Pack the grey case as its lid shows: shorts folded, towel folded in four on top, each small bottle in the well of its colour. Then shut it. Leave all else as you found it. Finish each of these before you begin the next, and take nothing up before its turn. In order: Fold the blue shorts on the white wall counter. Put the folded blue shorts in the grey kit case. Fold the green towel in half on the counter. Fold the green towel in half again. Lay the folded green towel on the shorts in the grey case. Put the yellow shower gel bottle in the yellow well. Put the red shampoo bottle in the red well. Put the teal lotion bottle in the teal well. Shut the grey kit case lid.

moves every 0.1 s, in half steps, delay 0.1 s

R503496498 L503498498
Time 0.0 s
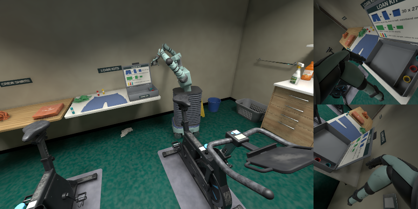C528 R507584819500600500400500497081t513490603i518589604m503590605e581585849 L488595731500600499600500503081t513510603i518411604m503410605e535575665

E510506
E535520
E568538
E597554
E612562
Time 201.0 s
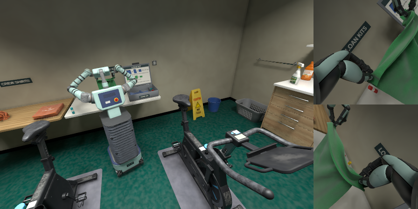C528 R331623726476595520426469560000t512532604i518545605m503544607e407642717 L277623709504595531489531406000t511469605i519459605m502458606e230625626

hold
hold
hold
hold
hold
hold
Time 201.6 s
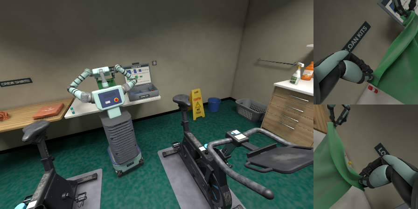C528 R331623726476595520426469560000t512532604i518545605m503544607e407642717 L277623709504595531489531406000t511469605i519459605m502458606e230625626

hold
hold
L499496497
R499490504502500501500 L499488504503500499500
R498482510503500503500 L496480509504500500500
R495476517504500506500 L495472517506500500500
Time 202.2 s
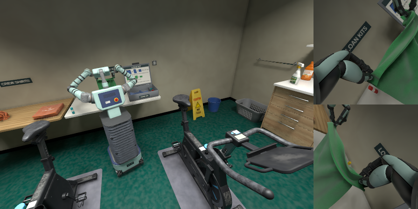C528 R331622726476595520426469560000t512532604i518545605m503544607e407642718 L277622710504595531489532406000t511469605i519459605m502458606e230625626

R495470524506502507500 L493464523509498499500
R494466526508502507500 L492460525512498498500
R495464524507502509500e468510505 L493458523512500498500
R495464524507502509500e468508505 L493460523511500500500
R492468525508500507500 L492460525511498500500
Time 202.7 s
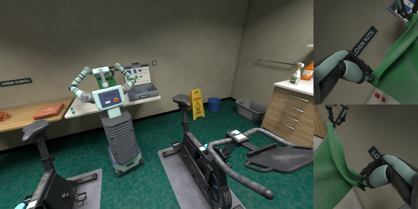C528 R329614734470592525429461559000t512532604i518545605m503544607e402642718 L275613717505592538490539408000t511469605i519459605m502458606e233623630

R494468526508502507500 L492460525511498500500
R494466526508502507500 L492460525512498498500
R494468526508502507500 L492460525513498499500
R494468526507502509500 L492462525513498501500
R494470526509502510500 L492464525511498500500
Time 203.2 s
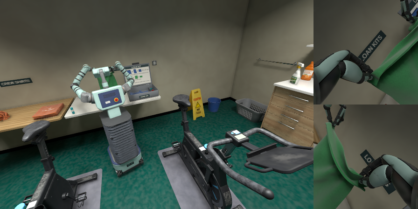C528 R327606742464588531433453557000t512533604i518545605m503544607e396641719 L273603726505588547492548412000t511469605i519459605m502458606e238620634

R493472527510502508500 L492464527512498498500
R495474530508502507500e470506499 L493468529512498498500
R495476530507502509500e470508499 L493468529513498501500
R494478532509502510500 L492470531513498501500
R496478533510502508500 L493472534513498499500
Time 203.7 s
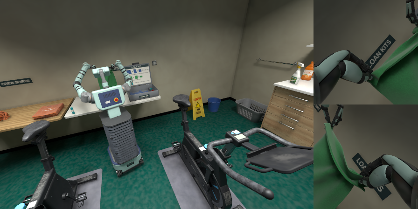C528 R325599751458583537438444555000t512533604i518545605m503544607e389642719 L271594735505583556493556417000t511468605i519459605m502458606e244617638

R493478534510502508500 L495470535513498499500
R495480535509504510500 L495472535513496499500
R495480535509504510500 L493474534515496500500
R495480535509502510500 L494472532513498499500
R496484526508502507500 L494476526511498500500
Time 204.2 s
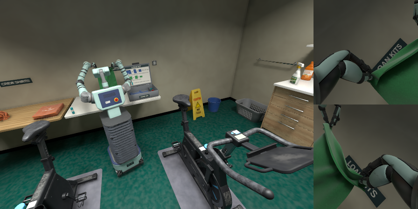C528 R323594762452576544444435551000t511533604i518545605m503544607e385642719 L269586746505576565495565424000t511468605i519459605m502458606e252614643

R498488516507502505500 L498484516508498501500
R498490506 L500490506
hold
R500496496
hold
